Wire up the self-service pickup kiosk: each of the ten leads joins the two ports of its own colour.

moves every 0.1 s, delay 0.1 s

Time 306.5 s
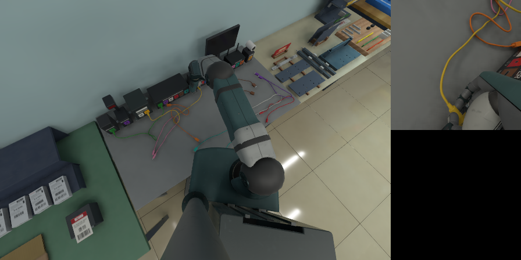C567 R503720419543576548436563456001t518535606i519557607m506545563e517605344 E509569

Rt500511495i502489493
Rt501514493i503486491
R499499502t502516491i504484489
R499499503t501517491i504483488
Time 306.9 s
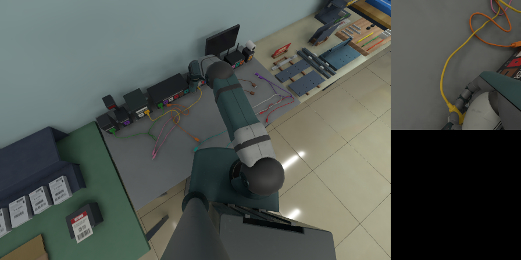C567 R502720419543576548436563456000t518536606i519557607m506545563e517605344 E509569

R499499503
R499499504
R498499505
R497499506
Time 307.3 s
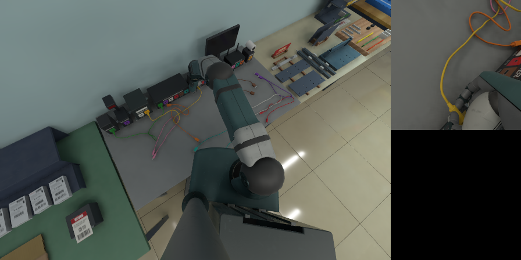C567 R502720419543576548436563456000t518536606i519557607m506545563e517605344 E509569

R496499506
R496499506501499500500
R496499507
R495499508
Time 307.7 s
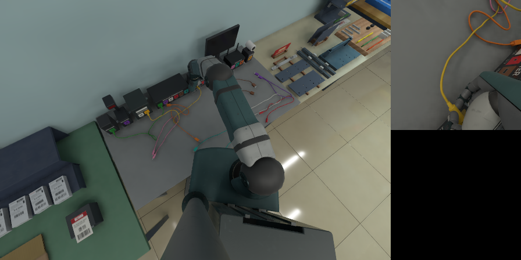C567 R501720420543576548437563456000t519536606i519557607m506545563e516607345 E509569

hold
Rt500517490i503483489
hold
hold
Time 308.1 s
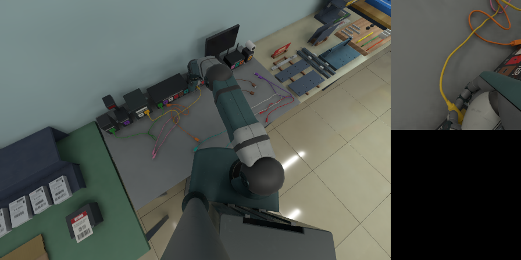C567 R501720421543576548437564456000t520536605i519556607m506545563e516608345 E509569

R499499502
R502499499500501500500t499513493i501487492
Rt500505498i500495498
Rt500499500i499501500
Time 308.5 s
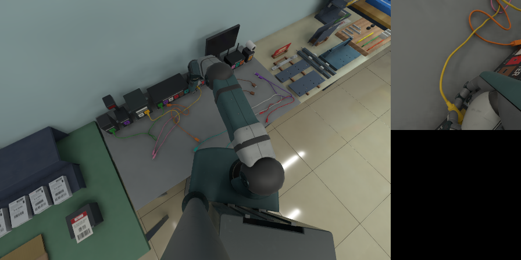C567 R502719420543576549437564456000t520536606i521556608m506545563e517606344 E509569

R500500500t500497500i499503499
Rt500495500i500504499
R498497498t499493501i499507499m500498504
R498494496t498496500i499505500m500497506
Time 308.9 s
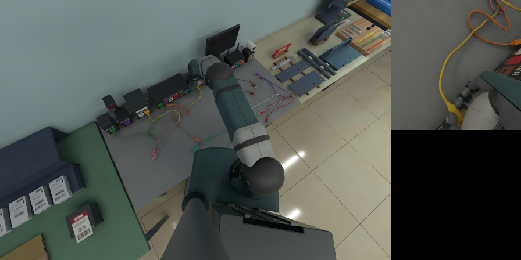C567 R502719420543576548437564456006t520531606i519560607m507545563e516606344 E509569

R496492495500499500500t498499500m500499510
R496491494i499500501m500500507
R495488491500499500500t499501500m500501505
R495485489500499500500
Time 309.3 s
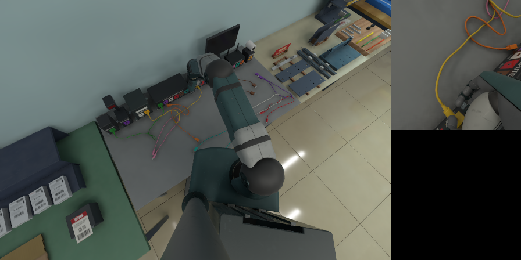C567 R500716418542576549437564455010t518529606i518564608m507543573e516602343 E509569

R496484488500499500500
R498486489500499500500
R499488491500499500500
R499490492
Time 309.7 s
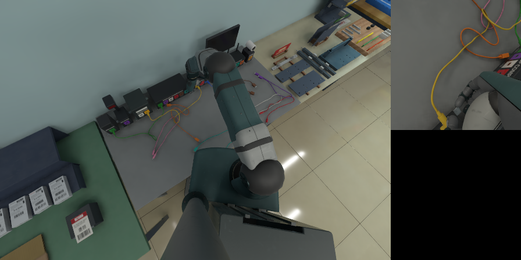C567 R499710413541576550438564455009t518529606i518564608m507543574e515593341 E509569

R499493495
hold
hold
hold
Rt500500502i500501502
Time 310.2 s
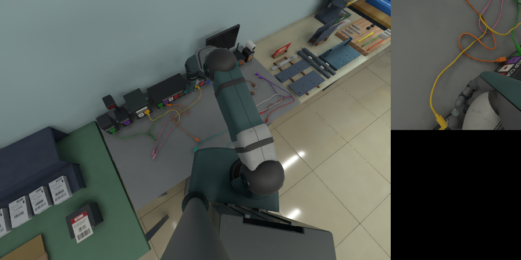C567 R498708412541576550438564454009t518529606i518564608m507543574e514589340 E509569

Rt500494509i498509511
Rt501481517i497525517
Rt501467515i498533512
Rt500469508i500526504
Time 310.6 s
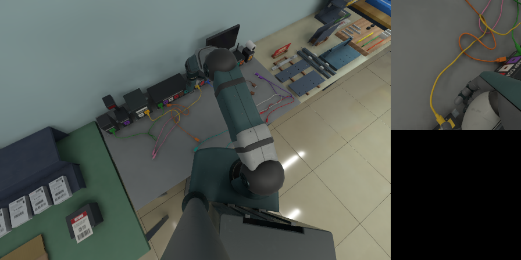C567 R498708412541576550438564454023t518522616i515576621m507543574e514589340 E509569

Rt498478500
Rt497489498i501507499
Ri500504499
hold
